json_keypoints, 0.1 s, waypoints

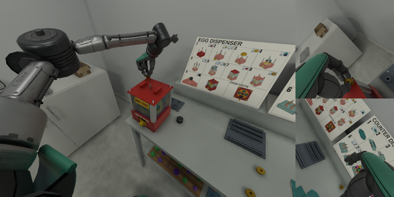R 458 -441 1086, -1 1 -100, 96 26 -1, 96, tips 15 -12 123, 24 106 124, 6 106 126, -10 41 66, -22 39 60. L 604 266 1034, -2 1 -100, -43 -90 0, 7, tips 14 -36 123, 23 -57 124, 5 -60 125, -10 -43 56, -22 -42 51. Base. Head 25 34. Camera 133 36 1308, 68 35 -65, 42 -91 -5
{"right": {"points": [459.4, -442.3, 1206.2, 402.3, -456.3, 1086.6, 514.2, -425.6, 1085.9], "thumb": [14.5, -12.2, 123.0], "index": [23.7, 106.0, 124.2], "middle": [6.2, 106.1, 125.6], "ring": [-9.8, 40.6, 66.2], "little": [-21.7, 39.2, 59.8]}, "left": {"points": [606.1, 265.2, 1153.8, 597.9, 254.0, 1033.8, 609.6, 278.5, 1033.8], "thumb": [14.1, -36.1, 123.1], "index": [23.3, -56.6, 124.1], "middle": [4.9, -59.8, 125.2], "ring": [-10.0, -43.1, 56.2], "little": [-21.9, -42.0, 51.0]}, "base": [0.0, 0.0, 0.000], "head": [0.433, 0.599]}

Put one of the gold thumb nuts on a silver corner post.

{"right": {"points": [460.0, -440.1, 1206.3, 403.3, -455.2, 1086.7, 514.6, -424.2, 1085.9], "thumb": [14.6, -12.3, 123.2], "index": [24.0, 106.4, 123.8], "middle": [6.2, 106.3, 125.6], "ring": [-9.9, 40.7, 65.5], "little": [-21.5, 39.2, 59.9]}, "left": {"points": [607.8, 265.0, 1146.5, 589.3, 258.2, 1026.9, 619.3, 272.8, 1026.1], "thumb": [15.3, -32.0, 124.1], "index": [23.3, -61.4, 125.1], "middle": [6.0, -61.3, 125.2], "ring": [-9.9, -40.2, 64.8], "little": [-21.0, -39.0, 58.4]}, "base": [-0.1, -0.4, -0.001], "head": [0.431, 0.599]}
